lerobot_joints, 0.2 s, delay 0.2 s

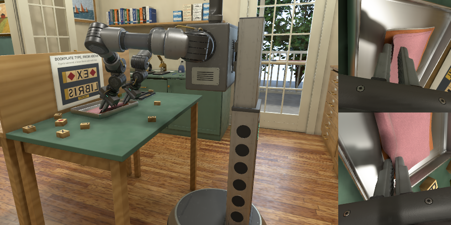R joints 99 0 -125 96 -63 -30 104, 610 -72 37, 60 -8 -80, 79 -10 60, 5. L joints 98 15 -124 99 -46 -32 71, 635 116 37, 60 -8 -80, 79 -11 60, 12. Torso joints 683. Base. Camera -203 1156 384, 37 -88 -28, -92 -38 -1
{"right_j1.pos": 99.4, "right_j2.pos": 0.0, "right_j3.pos": -125.5, "right_j4.pos": 95.7, "right_j5.pos": -62.6, "right_j6.pos": -30.0, "right_j7.pos": 104.1, "right_grip.pos": 5, "left_j1.pos": 97.9, "left_j2.pos": 15.4, "left_j3.pos": -123.9, "left_j4.pos": 98.8, "left_j5.pos": -46.4, "left_j6.pos": -32.5, "left_j7.pos": 71.2, "left_grip.pos": 11, "t1.pos": 682.8, "forward.pos": 0.0, "left.pos": 0.0, "turn_left.pos": 0.0}

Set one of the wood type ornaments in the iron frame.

{"right_j1.pos": 99.8, "right_j2.pos": -0.1, "right_j3.pos": -125.4, "right_j4.pos": 97.1, "right_j5.pos": -63.5, "right_j6.pos": -31.2, "right_j7.pos": 105.8, "right_grip.pos": 22, "left_j1.pos": 98.3, "left_j2.pos": 15.6, "left_j3.pos": -123.9, "left_j4.pos": 100.1, "left_j5.pos": -46.8, "left_j6.pos": -33.8, "left_j7.pos": 71.8, "left_grip.pos": 22, "t1.pos": 682.7, "forward.pos": 0.0, "left.pos": 0.0, "turn_left.pos": 0.0}
